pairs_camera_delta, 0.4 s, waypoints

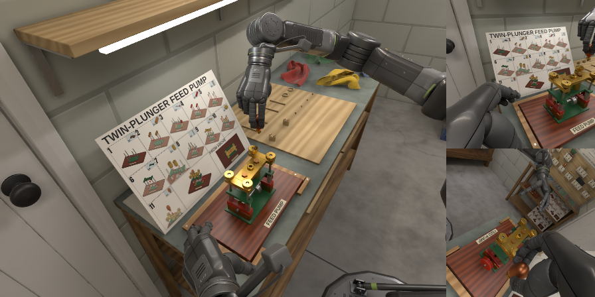R 98 -76 684, 8 75 65, -33 64 -70, 20, tips 15 30 124, 24 63 125, 6 66 125, -10 43 56, -22 42 51. L 10 187 483, 36 22 91, 74 52 -42, 96, tips 15 12 123, 21 -106 124, 4 -106 125, -13 -107 122, -28 -104 102. Base. Camera 610, -8 -75 -65

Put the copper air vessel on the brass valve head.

R: position x=-24 y=+42 z=-70 rotation rx=-1.7 ry=-14.5 rz=-12.3 grip=-15 thumb thumb_x=+1 thumb_y=+11 thumb_z=-3 index index_x=-1 index_y=-4 index_z=-1 middle middle_x=+0 middle_y=-8 middle_z=-3 ring ring_x=+0 ring_y=-1 ring_z=+0 little little_x=+1 little_y=-1 little_z=+0 | L: position x=+0 y=+0 z=+0 rotation rx=-0.1 ry=+0.0 rz=+0.0 | base forward=+0 left=+0 turn_left=+0.0
